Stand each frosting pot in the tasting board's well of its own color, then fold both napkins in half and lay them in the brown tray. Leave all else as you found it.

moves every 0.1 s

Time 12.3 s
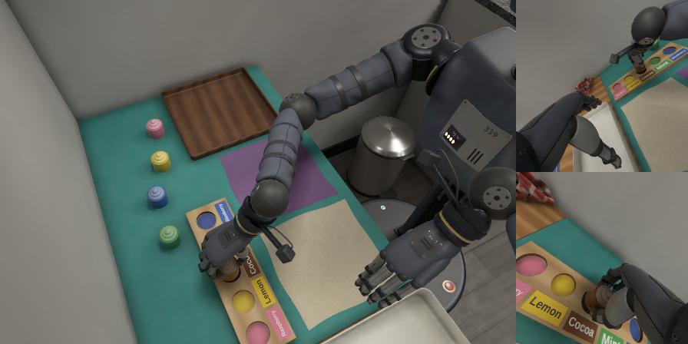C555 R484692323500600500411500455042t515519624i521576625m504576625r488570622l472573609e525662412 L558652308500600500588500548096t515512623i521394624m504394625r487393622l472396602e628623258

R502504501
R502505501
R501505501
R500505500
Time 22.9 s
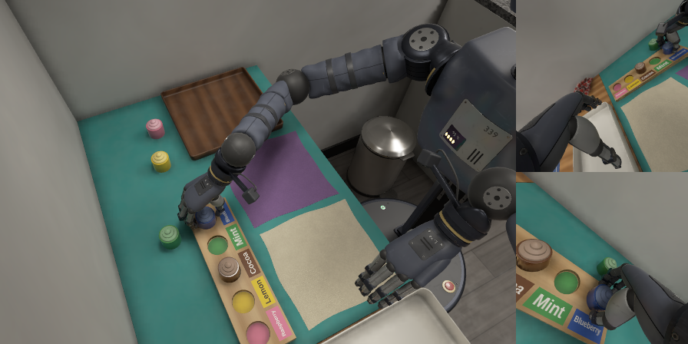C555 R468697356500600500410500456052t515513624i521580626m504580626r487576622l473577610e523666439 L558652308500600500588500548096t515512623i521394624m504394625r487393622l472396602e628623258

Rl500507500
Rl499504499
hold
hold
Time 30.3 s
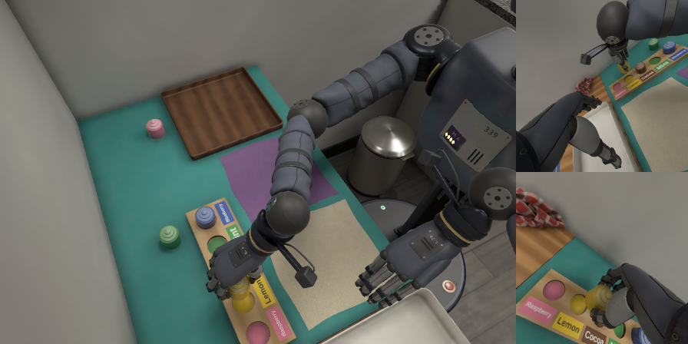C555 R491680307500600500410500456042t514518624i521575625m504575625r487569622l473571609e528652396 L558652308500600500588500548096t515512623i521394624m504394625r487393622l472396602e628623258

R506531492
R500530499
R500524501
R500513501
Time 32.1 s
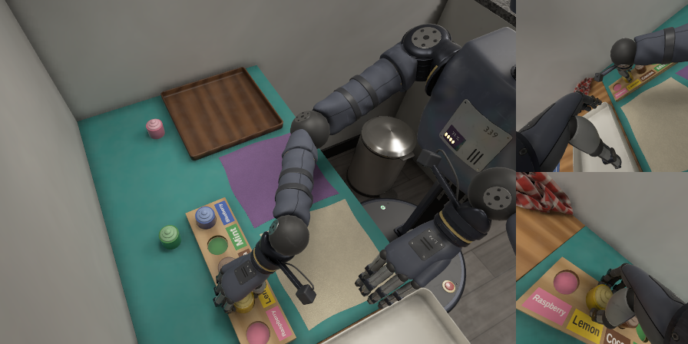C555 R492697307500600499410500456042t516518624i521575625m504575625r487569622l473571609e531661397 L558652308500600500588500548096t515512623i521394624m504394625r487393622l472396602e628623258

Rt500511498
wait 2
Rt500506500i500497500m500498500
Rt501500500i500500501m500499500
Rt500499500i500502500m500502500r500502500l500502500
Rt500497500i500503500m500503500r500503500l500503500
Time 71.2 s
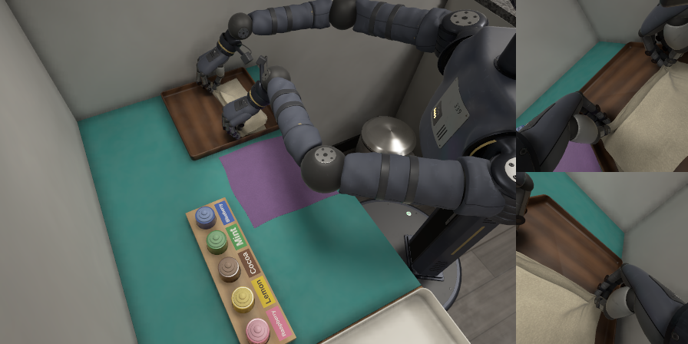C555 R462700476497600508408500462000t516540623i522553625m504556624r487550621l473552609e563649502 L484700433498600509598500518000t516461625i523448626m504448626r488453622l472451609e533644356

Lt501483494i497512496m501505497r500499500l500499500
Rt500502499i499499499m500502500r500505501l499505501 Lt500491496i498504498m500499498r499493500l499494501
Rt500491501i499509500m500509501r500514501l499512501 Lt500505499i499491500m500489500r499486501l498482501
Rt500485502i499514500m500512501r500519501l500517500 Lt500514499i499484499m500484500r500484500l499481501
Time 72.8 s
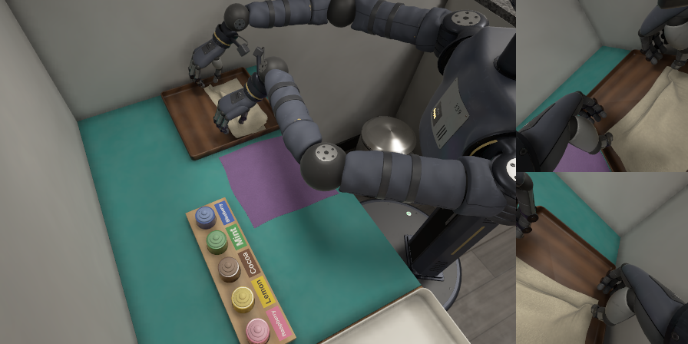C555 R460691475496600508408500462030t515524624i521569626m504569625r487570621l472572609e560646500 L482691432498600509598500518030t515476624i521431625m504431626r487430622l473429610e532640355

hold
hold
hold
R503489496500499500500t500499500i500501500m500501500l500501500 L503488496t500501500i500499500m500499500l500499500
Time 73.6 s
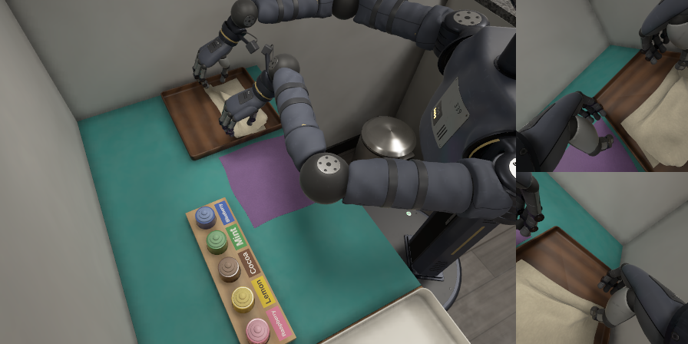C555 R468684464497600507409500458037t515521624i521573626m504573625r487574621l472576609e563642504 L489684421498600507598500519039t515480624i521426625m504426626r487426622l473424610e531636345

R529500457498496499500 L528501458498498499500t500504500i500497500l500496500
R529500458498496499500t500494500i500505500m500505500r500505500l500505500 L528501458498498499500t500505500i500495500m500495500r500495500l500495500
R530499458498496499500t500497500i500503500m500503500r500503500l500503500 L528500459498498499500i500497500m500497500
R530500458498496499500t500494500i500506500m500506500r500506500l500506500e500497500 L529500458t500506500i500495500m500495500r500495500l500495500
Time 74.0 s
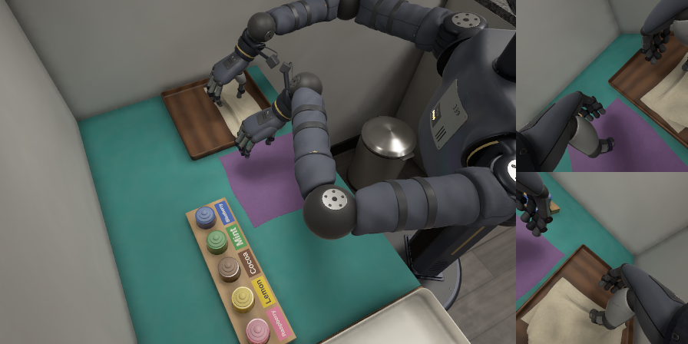C555 R480684445497600504412499453047t515516624i521578626m504578625r487579621l472581610e565644506 L501684403498600505598501522048t515485624i521422625m504421626r487421622l473419610e531636327

R530500458498496499500t500497500i500503500m500503500r500503500l500503500e498497498 L528500458498499499500t500503500i500497500m500497500
R529500458498496499500t500493500i500506500m500506500r500506500l501504500 L528501458497498499500t500506500i500494500m500494500r500494500l500494500
R529501458499496499500t500497500i500503500m500503500r500502500l500502500 L528502459t500503500i500497500m500497500r500497500l500497500
R529503459499496499500t500493500i500506500m500506500r501506500l501503500 L528503460498498499500t500506500i500494500m500494500r500494500l501497500e512497465
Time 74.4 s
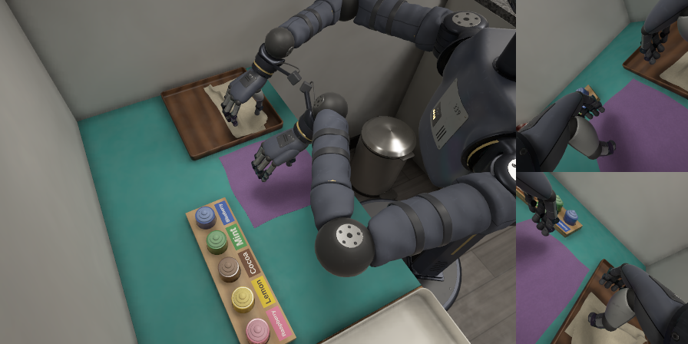C555 R493684427498600502415499448059t515510624i521584626m504584625r487584621l472586610e563643504 L512684385498600502597501524059t515490624i521416625m504416626r487416622l472413610e535636311

R528507461498496499500t500497500i500503500m500503500r501503500l500503500e496502495 L526507461498498499500t500503500i500497500m500497500r500498500l500498500e514500467
R523519468498497499500t500495500i500505500m500505500r500505500l500505499e495511491 L521519469t500505500i500495500m500495500r500495500l500496499e513508474
R516529477499498499500 L515530478498499499500
R508532488 L508532488l500497499
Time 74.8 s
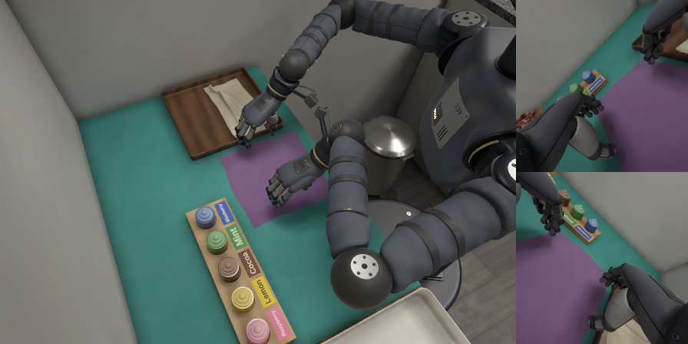C555 R502693415499600500417499445069t515505624i521589626m504589625r487589621l472591609e561648500 L521693373499600500597501526069t515495624i521411625m504411626r487411622l472409609e541639300

R502525496r500501500 L503525496
R501514500 L501513500
L500504500
L500500500
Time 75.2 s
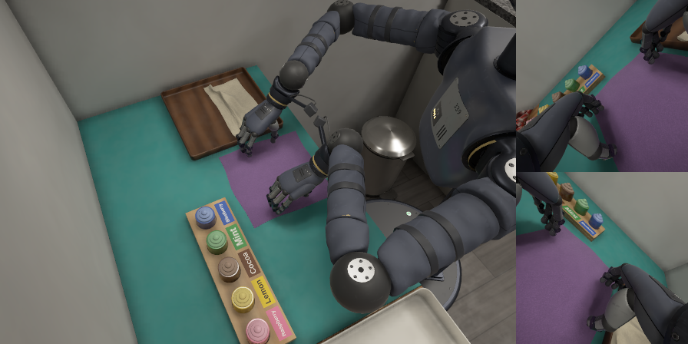C555 R502698415499600500417499445070t515505624i521589626m504589625r487589622l472591609e561651499 L521698373499600500597501526069t515495624i521411625m504411626r487410622l473408608e541642299

hold
hold
R499507499 L500507499
R499514498500499500500 L500514498
R500516498 L500515498
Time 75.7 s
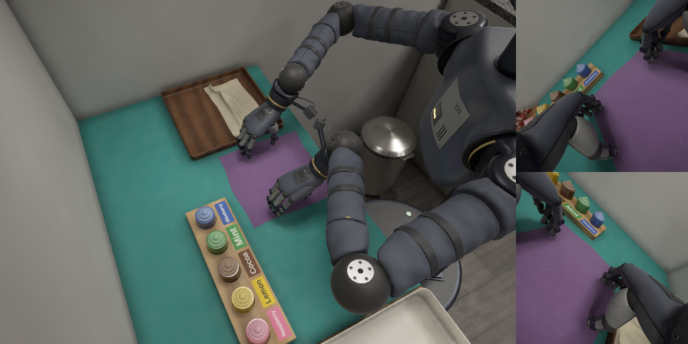C555 R502701414499600500417499444070t515505624i521589626m504589625r487589622l472591609e561653499 L521701372499600500597501526069t515495624i521411625m504411626r487410622l473408608e542644299

R500511499 L500511499
R500506500 L500506500
L501503500500501500500
R500504500500500499500
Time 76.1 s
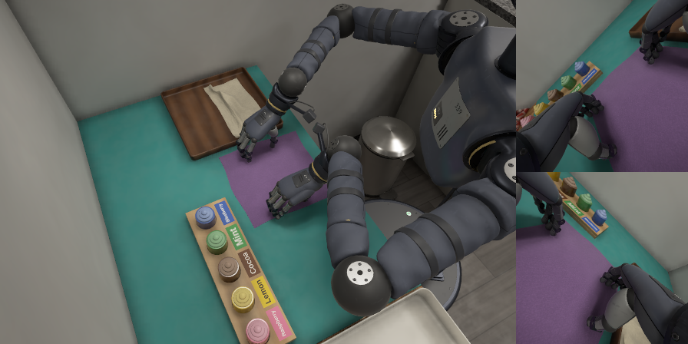C555 R502703414499600500417499444070t515505624i521589626m504589625r487589622l472591609e561654499 L521703372499600500597501526069t515495624i521411625m504410625r487410622l473408608e542645298

hold
hold
Rt500505500i500498499m500496500r500496500l500496501 Lt500495500i500504500m501504500r500504500l500504501
R500503500t500513500i500490499m500488500r500488500l500488501 Lt500487500i500512500m500512500r500511500l500512501
Ri500489500r500488500l500488500 Lr500511500l500512500
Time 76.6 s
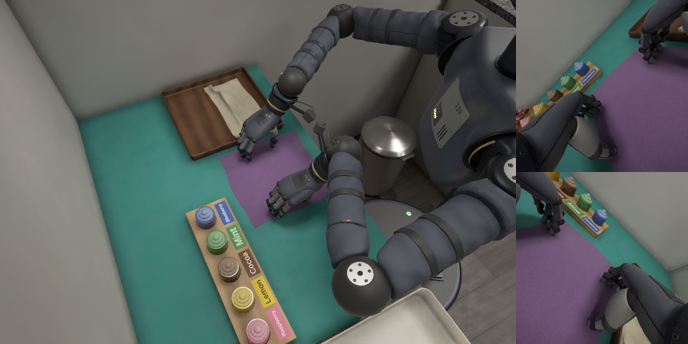C555 R502703414499600500417499444066t515506624i521586625m504588625r487585622l472586610e561654498 L521703372499600500597501526066t515494624i521415626m504411625r487414622l473414610e542645298

Ri500494500m500488500r500495500l500497499 Lt500498500i500501500m500501500r500504500l500503500
Rt501499500i500495500m500495500r500497500l500498499 Lt500492500i500501500m500501500r500503500l500501500
Rt501501500i500499500m500499500r500496500l500497500 Lt501486499i500504499m500502499r500503500l500501500
Rt501507500i500496500m500499500r500495500l500495500 Lt501483498i500508499m500504499
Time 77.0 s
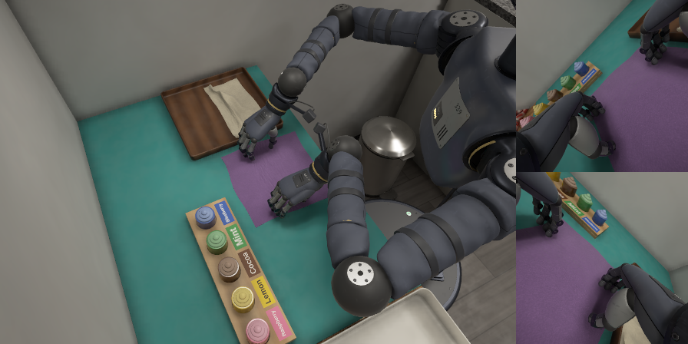C555 R502703414499600500417499444054t514510624i521578625m504579625r487577622l472579609e561654498 L521703372499600500597501525055t515489624i521421625m504416625r487421622l473420609e542645298

Rt501513499i500494499m500497499 Lt501483498
Rt501517498i500493499m500496499r500498500l500498500 Lt501484498i500505500m500505500r500503500l500503500
Rt502517498i500494499m500495499r500498500l500498500 Lt501488499i500505500m500505500r500504500l500504500
Rt502516498i500495500m500495500r500496500l500497500 Lt501491499i500506500m500506500r500505500l500505500
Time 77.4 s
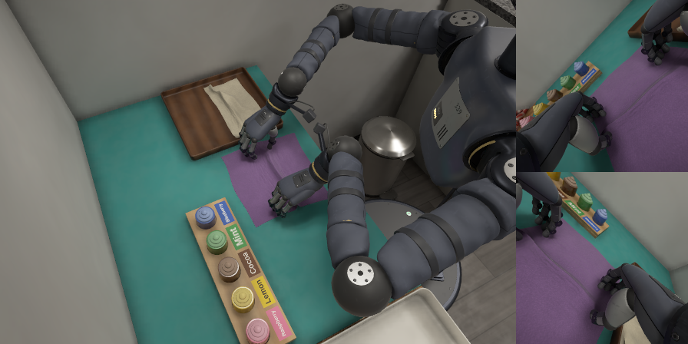C555 R502703414500600500417500444044t514515624i521572624m504576624r487574622l472576609e561654498 L521703372499600500597501525035t515474623i521428625m504421625r487424622l473422609e542646298

Rt501513499i500495500m500495500r500495500l500496500 Lt500497500i500504500r500505500l500505500
Rt501508499i500497500r500495500l500495500 Lt500501501m500504500r500505500l500505500
Rt500501500m500496500r500495500l500495500 Lt499503501m500503500r500505500l500505500
Rt500497501r500496500l500495500 Lt499504501i500501500
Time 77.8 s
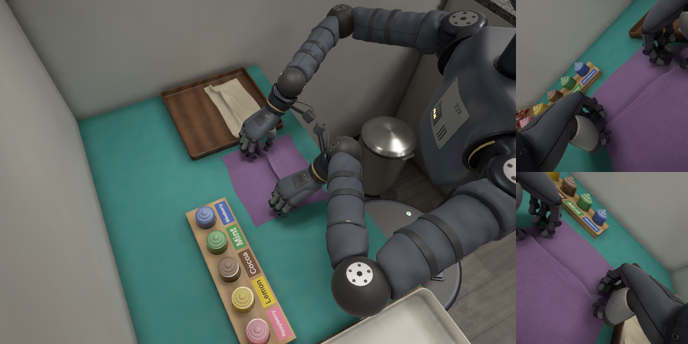C555 R501703414499600499417499444027t516527623i521567624m504572624r487567622l472570609e561654498 L520703372498600500597502525027t516470623i521430625m504426625r487431622l473429609e542646298

R501501501500501500500t500496501r500497500 L502501500500499499500t500504501
R501499501t500498501i500499501 L502499499t500503501i500502500r500502500l500501500
Rt500503500i500496500m500496500r500498500l500498500 Lt500497499i500505499m500502500l500501500
R501499500t500509498i500494499m500496500 L500499500500500499500t500491498i499507499m500504500
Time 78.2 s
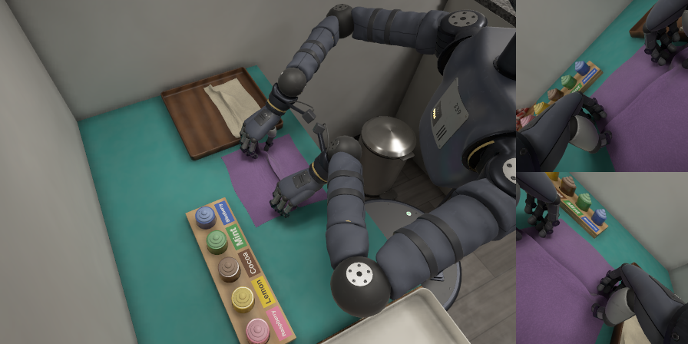C555 R502703414499600499417499445027t516526623i521567625m504569624r487565622l472567609e561654499 L521703372499600500596501526028t516472624i521431625m504428624r487434622l472431609e542646298

Rt500510498i500493499m500495500r500498500l500498500 Lt501490498i499507499l500501500
Rt500509498i500494499m500496499r500497500l500497500 L500500500t501492498m500503500r500501500l500502500
Rt499497503i500500502m500497501r500495500l500495500 Lt499503502i500501501m500503501r500506500l500505500
Rt499496503i500500502m500497501r500495500l500495500 Lt499505503i501500502m500503501l500505500
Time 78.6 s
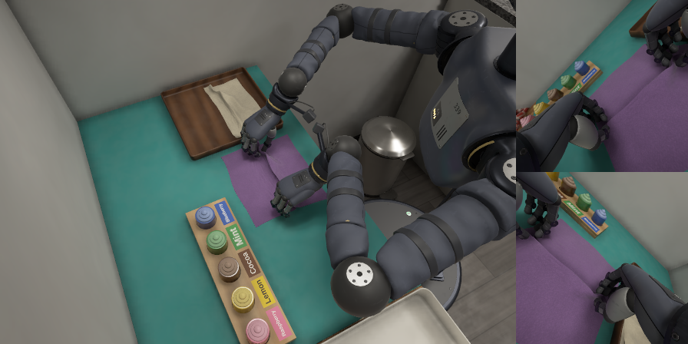C555 R502703414499600499417499445010t516536622i521559624m504564624r487562622l472564609e561654499 L521703372500600500596500526012t516462621i520439624m504432624r487435622l472433609e542645298

Rt499497502i500499501m500497501r500495500l500495500 Lt499504503i501501502m500504501r500506500l500505500
Rt500503500i500496500m500495500r500498500l500498500 Lt500499501i500504500m500507500r500504499l500505500
R500499500t500505500m500495500 L500499500t500496500i500505500
R500498500t501504499i500498499m500500499r500497500l501498500 L500498501m500506500
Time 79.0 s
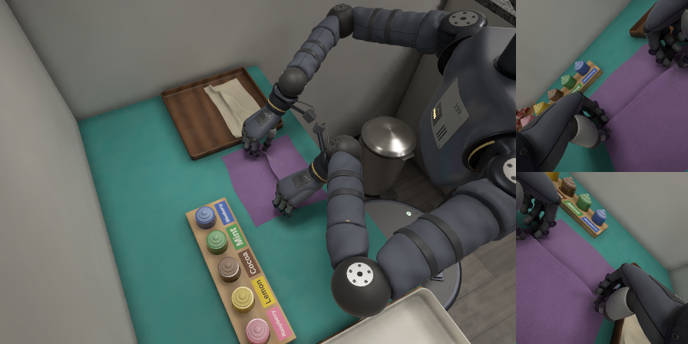C555 R502703414499600500417499445009t515535624i521557626m504559625r487557622l472559609e561654499 L521703372500600500596500526011t515466624i521441626m504438626r487442621l472440609e542645298

Rt501509497i500495498m500498499r500496500l501496500 L500498501500501501500t500499500i500501500m500501500r500503500l500503500
R501499500t501513496i499492498m500497499r500495500l500495500 L500499500t500493498i500504498m500502499r500504500l500504500
Rt501512496i499492498 L500500499500500500500t501488496i500507497m500503498r500504500l500504500
L500500500t501486495i500508497m500504498
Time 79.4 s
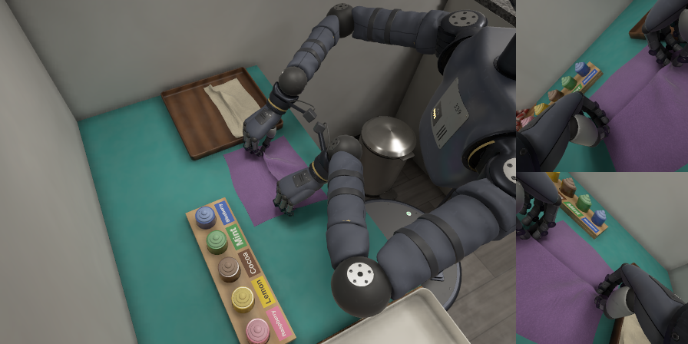C555 R502702414499600499417499445000t515541623i520555625m504557625r487552622l472554609e561654499 L521702372499600500597501526001t515459623i521445624m504442625r487446621l472444609e542645298

hold
Rt501509497m500497499 Lt501492497
Li499506498
hold
Rt501510497i500492497r500499500 Lr500501500
hold
Rl500499500
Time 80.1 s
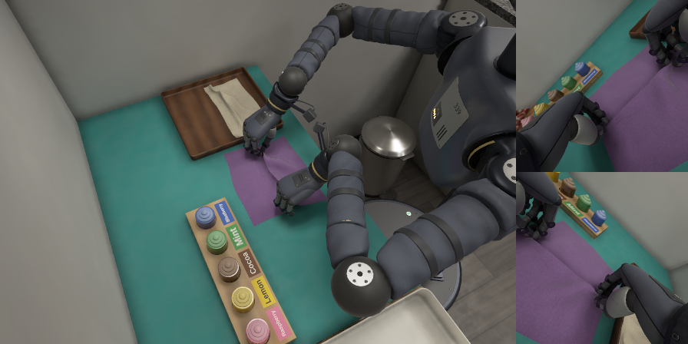C555 R502702414499600499417499445000t516541623i521555625m504557625r487551622l472553609e561654499 L521702372499600500597501526000t514454621i521446624m504444623r487448621l472445609e542645298

Rm500497499
hold
R500494500 L500494500
R500485500 L500485500
R500481500t501510496i500491497r500499500 L500481500
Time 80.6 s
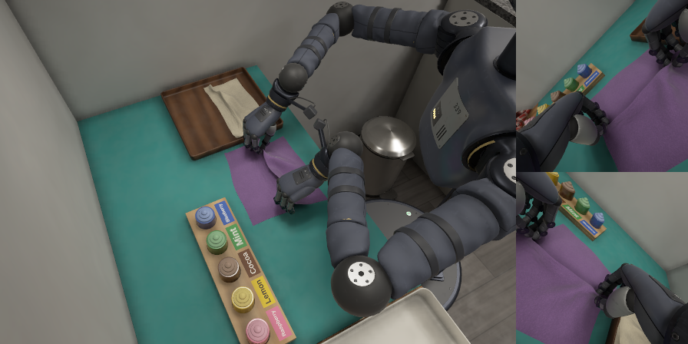C555 R502699414499600499417499445000t516541623i521555625m504557625r487551622l472553609e561653499 L521699372499600500597501526000t514454621i521446624m504444623r487448621l472445609e542644298

R500482500 L500482500
R500488500 L500488500
R500495500 L500495500
R500499500 L500499500t501505504i500502501m500502502r500505500l500505500
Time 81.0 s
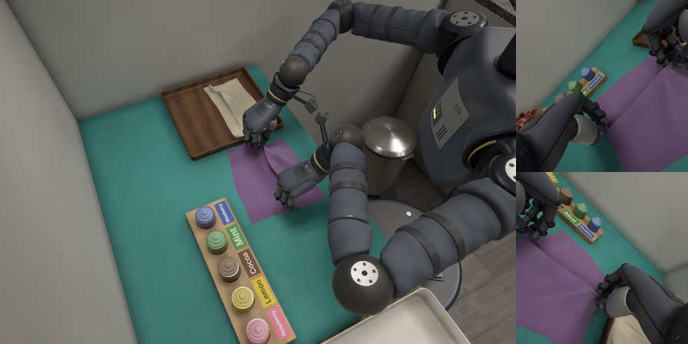C555 R502694414499600499417499445000t516541623i522555626m504557625r487551622l472553609e561650499 L521694372499600500597501526000t514454621i521446624m504444624r487448621l472445609e542642298

Lr500501500l500502500
Lt501503503i500504501m500503502
Lt501500500i500502499m501500500
Lt501496498i500503498m500501499
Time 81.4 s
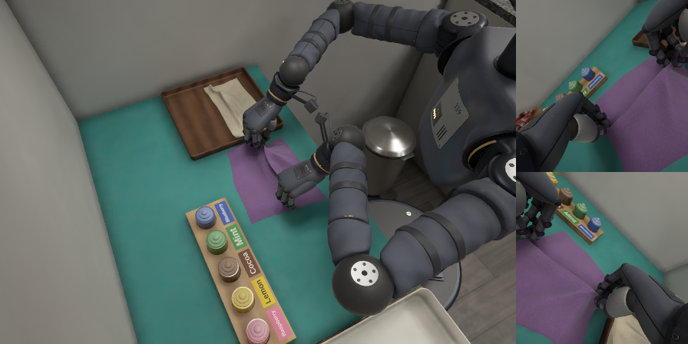C555 R502694414499600499417499445000t516541623i522555626m504557625r487551622l472553609e560650499 L521694372499600500597501526000t514458625i521448626m504446625r487449621l472447609e542642298

R500500500500498500500 L499500503500502500500t501504500i500494500m500493500r500492502l499492502
R500500500500495500500 L497500506500504500500t500522502i501483502m499480502r500481503l498480503
L498500505500504500500t501536501i500468501m500469501r500470501l500470501
Lt500533500i499475500r501470499l501472498
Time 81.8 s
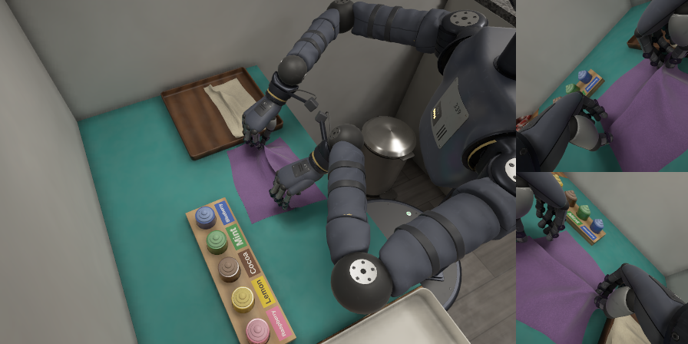C555 R502694414499600499419499441000t516541623i522555626m504557625r487551622l472553609e561650499 L520695374499600500598501522031t515476626i522432627m503428627r487432624l470429612e541641298

L500499500i499480498l500483497
Li499490499m500492499r500489498l501490497
Lr500496499l501495498
hold
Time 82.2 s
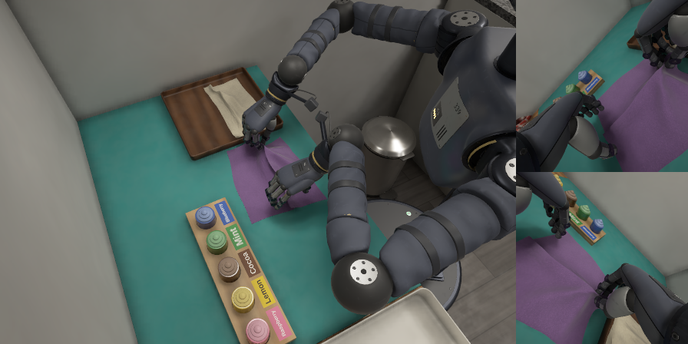C555 R502694414499600499419499441000t516541623i522555626m504557625r487551622l472553609e561650499 L520694374499600500598501521070t515496625i521411626m504411626r488410622l472409609e541641298

hold
Ll501501500
L500501500
L500508500l501501501
L500515500l500501501
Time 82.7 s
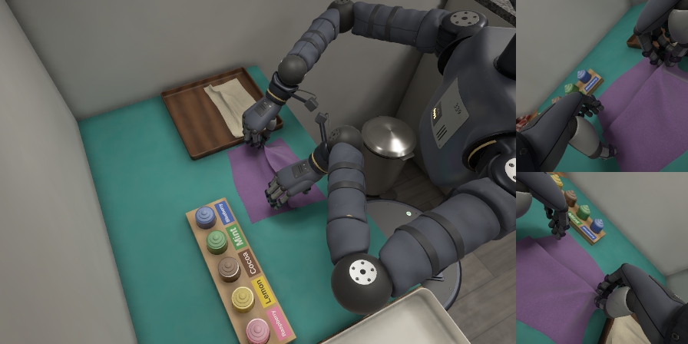C555 R502694414499600499419499441000t516541623i522555626m504557625r487551622l472553609e561650499 L520696374499600500598501521070t515496625i521411626m504411626r488410622l473410609e541642298

L501518500
L500517501l499499500
L500514500
L500511500
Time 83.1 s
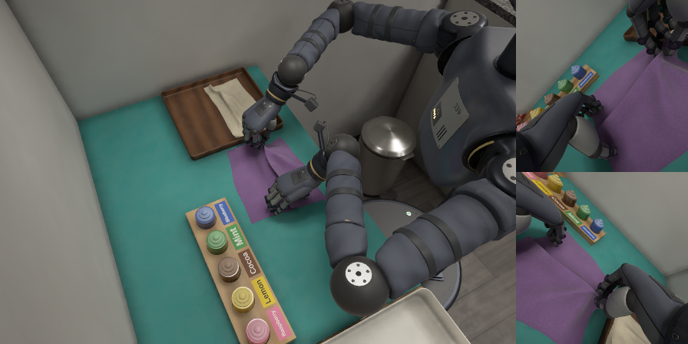C555 R502694414499600499419499441000t516541623i522555626m504557625r487551622l472553609e561650499 L520703374499600500598501521070t515496625i521411626m504411625r488410622l472409609e542646299

L500506500500499501500
L501504500t501500500i500499500r500501500l500501500
L501504500500500500500t501495500i500502500m500502500r500505500l500505501
Lt502489500i500505500m500504500
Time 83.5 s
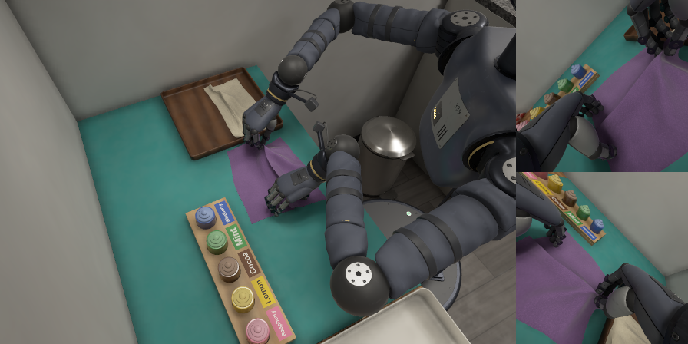C555 R502694414499600499419499441000t516541623i522555626m504557625r487551622l472553609e561650499 L520703374499600500598501522070t514497624i521411626m503411625r488413622l472412609e542647299

Lt502485500i500507500m501505500r500504500
Lt502485500i500506500m501506500r500503500l500502500
Lt502484500i500505500m500507500r500503500l500503500
Lt502484499i500504499m500507499r500504500l500504500
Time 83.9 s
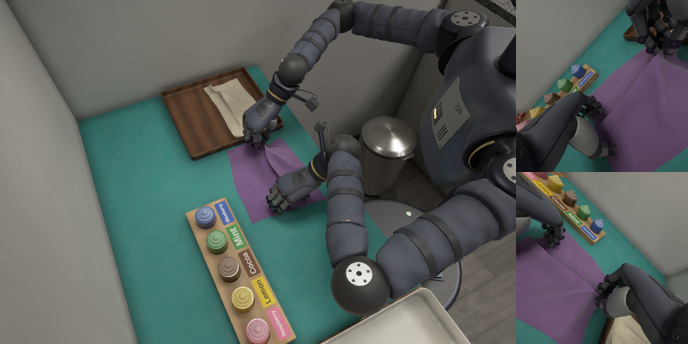C555 R502694414499600499419499441000t516541623i522555626m504557625r487551622l472553609e561650499 L520703374499600500598501522061t514492625i521419626m504415625r488417622l472416610e542647299

L498503499t502484499i500504499m500506499r500504500
Lt502484499i500504500m500506500r500504500l500503500
L498503499t502484499i500505500m500505500r500505500l500505500
Lt502484498i500505500m500505500r500506500l500505500
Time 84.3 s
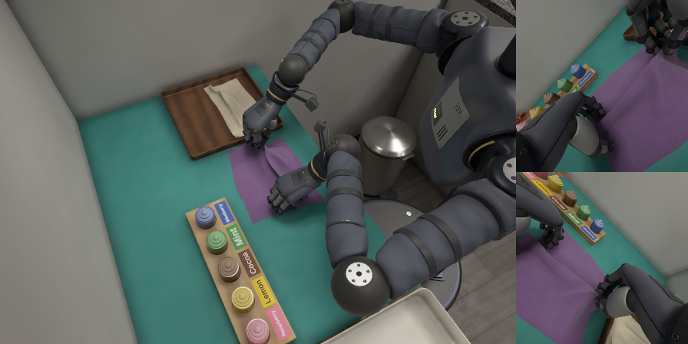C555 R502694414499600499419499441000t516541623i522555626m504557625r487551622l472553609e561650499 L521703374500600500598500522047t514485624i520424625m504423625r488423622l472421610e542647299

Lt501485498i500506499m500506499r500506500l500506500
L498503499t501486498i500505499m500505500r500505500l500505500
L498501499t501493499m500504500r500505500l500505500
L497500498499500501500t501492499i500503500m500503500r500504500l500504500
